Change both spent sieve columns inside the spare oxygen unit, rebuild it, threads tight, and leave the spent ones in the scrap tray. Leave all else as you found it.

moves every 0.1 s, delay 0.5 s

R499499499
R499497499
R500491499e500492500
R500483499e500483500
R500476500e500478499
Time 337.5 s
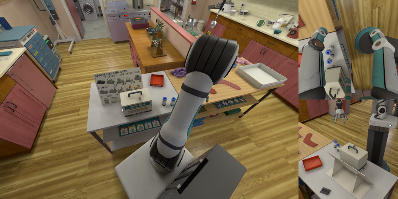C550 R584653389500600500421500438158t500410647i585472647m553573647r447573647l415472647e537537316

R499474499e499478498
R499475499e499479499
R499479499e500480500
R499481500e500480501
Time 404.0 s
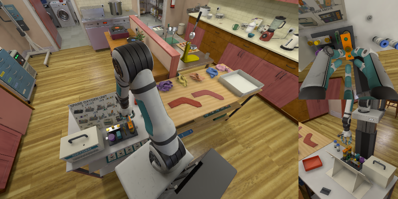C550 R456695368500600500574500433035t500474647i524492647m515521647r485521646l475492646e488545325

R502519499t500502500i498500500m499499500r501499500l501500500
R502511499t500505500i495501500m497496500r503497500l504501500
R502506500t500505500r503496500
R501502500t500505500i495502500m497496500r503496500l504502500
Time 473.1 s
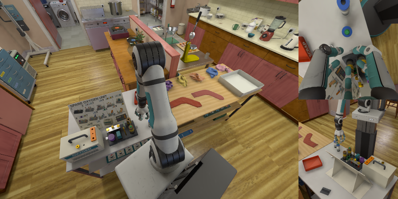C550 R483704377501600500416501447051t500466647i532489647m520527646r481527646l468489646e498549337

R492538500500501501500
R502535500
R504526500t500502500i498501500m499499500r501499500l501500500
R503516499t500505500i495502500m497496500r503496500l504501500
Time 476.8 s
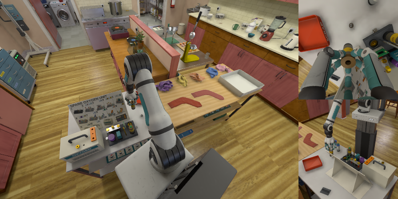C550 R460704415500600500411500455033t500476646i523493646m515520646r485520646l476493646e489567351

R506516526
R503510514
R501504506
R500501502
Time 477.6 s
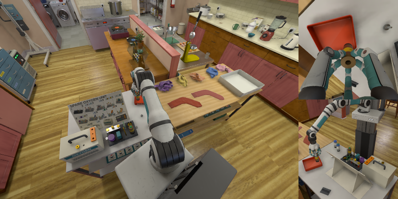C550 R468716451500600500410500456033t500476646i523493646m515520646r485520646l476493646e493600367

hold
hold
R500498498
hold
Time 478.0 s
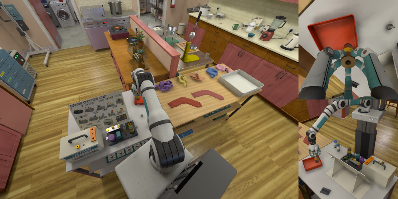C550 R468717452500600500410500456033t500476646i523493646m515520646r485520646l476493646e493602368

hold
R500498499
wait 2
R503503499
R507509499
R509517499499500500500
R509523499
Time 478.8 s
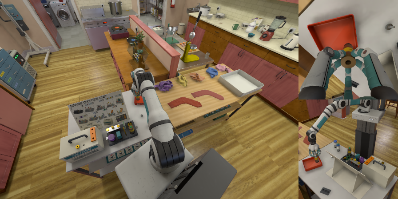C550 R468717452500600500410500456033t500476646i523493646m515520646r485520646l477492646e493601367

R506522499
R502514499
R500507499
R501503498
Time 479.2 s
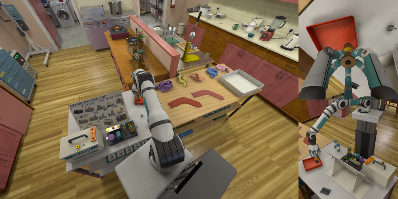C550 R470720452500600500410500456033t500476646i523493646m515520646r485520646l477492646e493603368

R501500499
hold
hold
R500500498500501500500t500509496i486505493m492488494r508489494l513504494
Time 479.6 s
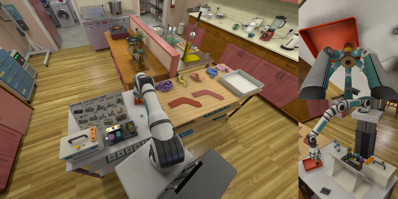C550 R471729452500600499410499456033t500476646i523493646m515520646r485520646l477492646e494610369

R500499498t500501500i499500500m500499500r500499500l501500500
Rt500499500i501500500m500501500r500501500l499500500
hold
Rt500500499i500500499m500500499r500500499l500500499
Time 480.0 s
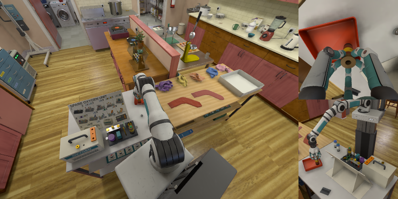C550 R471729452500600499410500456033t500476646i523493646m515520646r485520646l477493646e494611369

Rt500499499i500500499m501500499r500500499l499500499
Rt500495500i504499500m503503500r497503500l496498500
Rt500492500i508497500m505506500r495506500l492497500
Rm503505500l494498500
Ri504498500m502503500r498503500l497499500
R501498499i501499500
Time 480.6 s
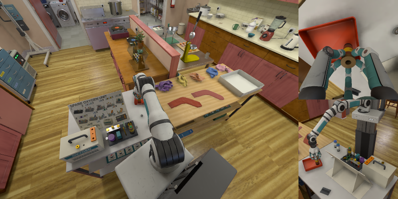C550 R471729452500600499410500456038t500474646i526493647m516522646r484522646l475492646e494611369

R501493499l500500501
R501487499t500500501
R500478499
R502471497
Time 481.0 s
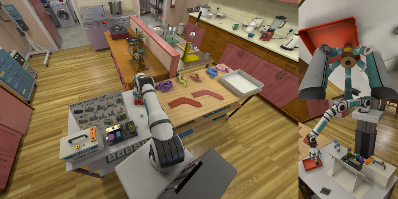C550 R471729452500600499410500456050t500467646i532490646m520526646r480527646l469490646e494611369

R510469485
R520473471
R525478464500501500500
R526483462
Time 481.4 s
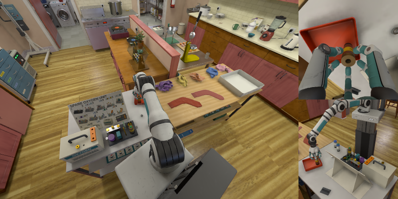C550 R471726452500600499410500456052t500465646i533489646m520527646r480528646l468489647e494609369

R527488461
R527491460
R527494460
R528495460
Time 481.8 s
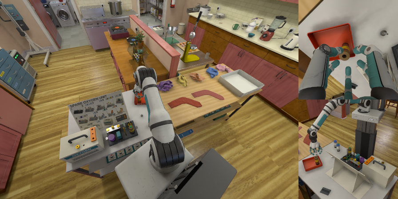C550 R476715446500600500410500456052t500466647i533489646m520527646r480528646l468489647e497591366

R528496460
R528497460
R527499460
R528500460
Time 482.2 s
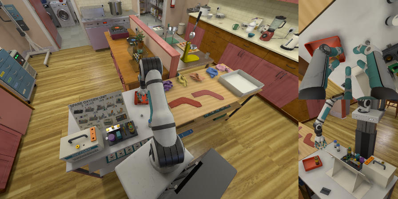C550 R487709429500600500410500457052t500466647i533489646m520527646r480528646l468489647e502573359

R528501460
R528501460
R527502460
R527503461
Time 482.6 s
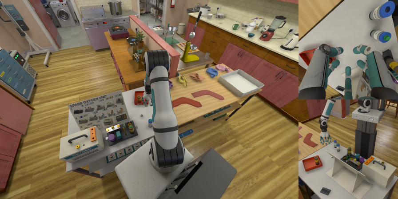C550 R499708412500600500410500457052t500466647i533489646m520527646r480528646l468490647e508562353

R525504464500501499500
R522505469
R514505478500500500500
R508504488
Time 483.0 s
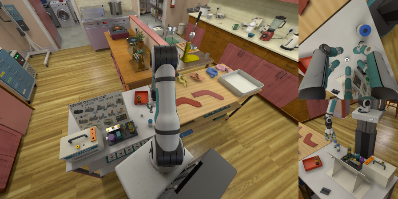C550 R511708395500600500410500457052t500466647i533489646m520527646r480528646l468490647e514555347

R504502494
R502501497
hold
hold
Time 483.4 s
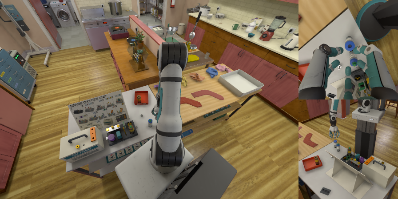C550 R522710379500600500409500458052t500466647i533489646m520527646r480528646l468490647e520552344

hold
R500506502
R500514504
R500526505
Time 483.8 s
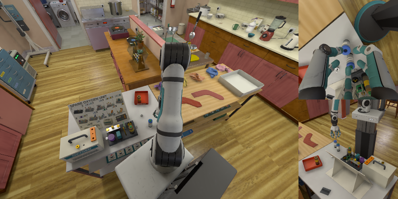C550 R524712376500600500409500458052t500466647i533489646m520527646r480528646l468490647e522552344

R500533505t500503500i499500500m499500501l502501500
R500530503t500506500i496501500m498497501r502497501l505502500
R500522501t500506500m497497500l505502500
R500514499t500506500i496502500m497495500r503496500l505502500
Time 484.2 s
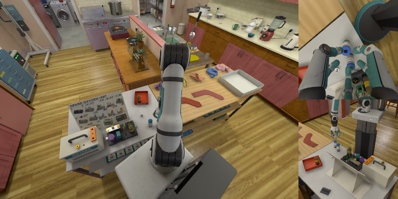C550 R524714377500600500409500458052t500466647i533489646m520527646r480528646l468490647e522553345

R500507499t500506500i495502500m497495500r503495500l505502500
R500502499t500506500m497496500r503495500l505502500
Rt500506500i495501500m496495500r503496500l506501500
R501500498t500501499i495501500m499500499r500500499l501500499
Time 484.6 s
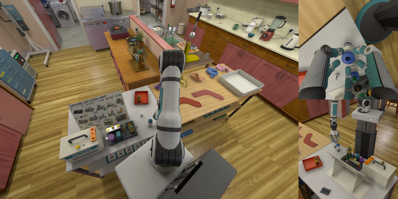C550 R524727378500600499409500458048t500470647i531490647m519526647r481527647l471491647e522564354

Ri495501500r500500499
Rt500508497i494502497m494492496r505492497l509503496
R500500499t500515494i486505492m489483492r512484492l520506491
R500499499t500517492i483506490m487481489r514481489l523507489
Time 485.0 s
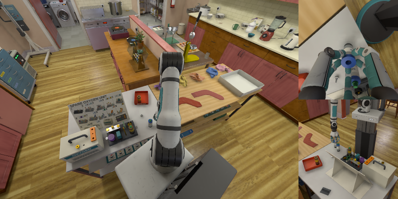C550 R524730379500600500409500458037t500476648i526492647m517522647r484522647l475492647e522567357

R500493499l521507489
R499487501m486482489
R493482509
R486479519
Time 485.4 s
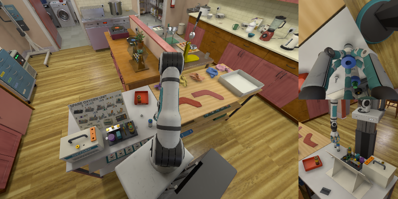C550 R524730379500600500409500458036t500477647i523493647m516522647r483522647l476493647e523568357

R477479528t500517491i480506488m484480487r515480487l523507487
R469481533500499500500t500519490i478507487m483478485r516478485l525508485
R463483533t500521489i476508485m481476483r518476483l527509483
R460484529
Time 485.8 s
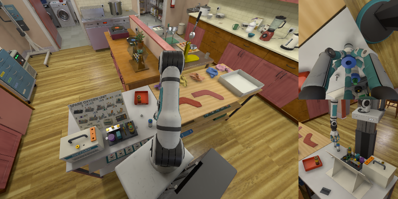C550 R523726379500600500409500458034t500478647i523493646m516521647r484522647l477493647e522565356

R457486523
R454487517500499500500t500520489
R451488509
R450489500501499501500
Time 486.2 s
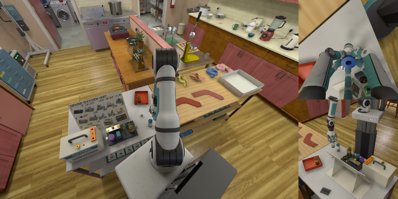C550 R512718392500600500410500457034t500478647i522493646m516521647r484521647l477493647e515562353

R451491490
R453493482
R456495474500499500500
R459497468
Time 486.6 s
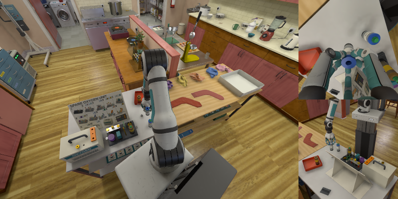C550 R493713402501600500410501456034t500478647i522493646m516521647r484521647l477493647e504562352

R463499464
R469501463
R477504467499499501500
R485506475
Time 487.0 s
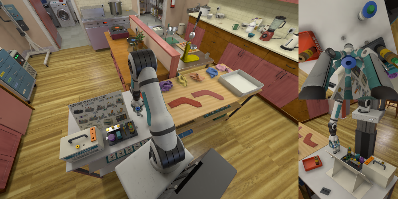C550 R471709397501600500410501456034t500478647i522493646m516521647r484521647l477493647e493560347

R494507487
R499508496
R501506500
R502503500
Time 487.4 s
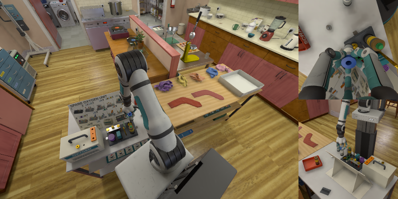C550 R456710382501600501411501455034t500478647i522493646m516521647r484521647l477493647e483558340

Rm481477483r519477483l527510483
hold
hold
R501499500
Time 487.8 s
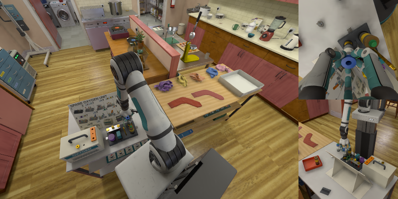C550 R453714377500600500411500454034t500478647i522493646m516521647r484521647l477493647e479559339

hold
hold
R502499501
Rm480478483
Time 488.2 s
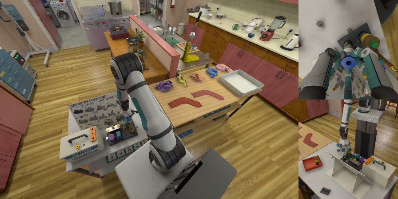C550 R453714377500600500411500454034t500478647i522493646m516521647r484522647l477494647e479560340

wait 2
R501504499501500501500t499523487i473508482m478474479r521473479l531511480
R502509498501500502500i472509481m477473478r522472478l531511479
R502511499t499523486
R501510500m477473479
R500510500
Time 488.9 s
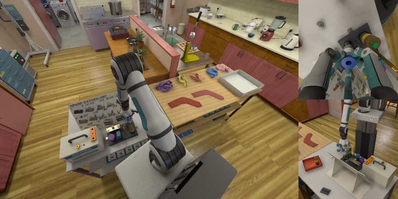C550 R453714377500600500411500454034t500478647i522493646m516522647r484522647l477493647e479560340

R501511499
R501511499
R502512499
R502512499t500524486m480471479r520472479l532509479
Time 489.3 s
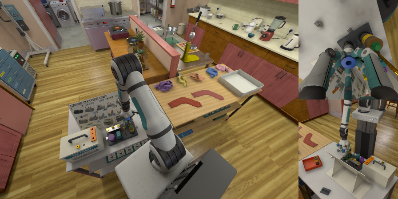C550 R453718377499600500411499454034t500479647i522493645m515522647r484522647l477494647e478562342

R501515499
hold
R501514499
R501507499
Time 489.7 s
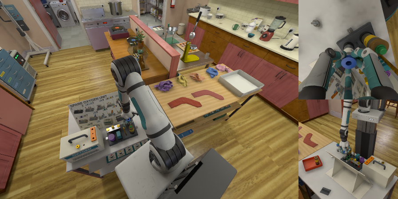C550 R453722377499600501411499454034t500479646i522494645m516522647r484522647l477494646e477566344

R501501499
R501500499
hold
hold
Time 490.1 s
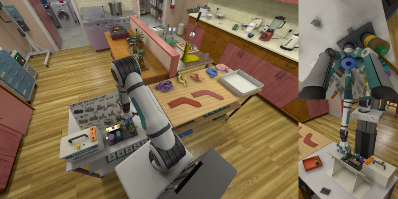C550 R452722378498600501411499454033t500479646i522494645m516521646r484521646l478494646e476566345

R501501499500501500500t500513493i485505492m489485491r511485491l517505491
Rt500500499i499500500m500499500r500499500l501500500
Rt500499500i501500500m500501500r499500500l499500500
hold
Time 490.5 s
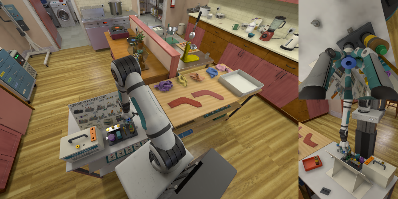C550 R453722377499600501411499454033t500479646i522493645m516521647r484521646l478493646e477565343

R502501500t500500499m500500499r500500499
Ri500500499m500501500r500501500l500500499
Rt500495500i504499500m502503500r498504500l496498500
Rt500489501i510496501m505507500r495507500l492497500
Rt500490500i510496501l492497500
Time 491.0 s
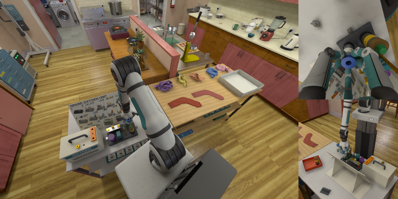C550 R453722377499600501411499455038t500476647i524493646m517523647r483523647l475493647e477566344

Rt500495500i506498501m502503500r498503500l495498500
R501498499i501500500m499500500r501500500l498499500
R501493499i499500500m498498500r502498500
R501486500t500502500r501498500l502500500
R501474500t500505500i496501500m497496500r502496500l505501500
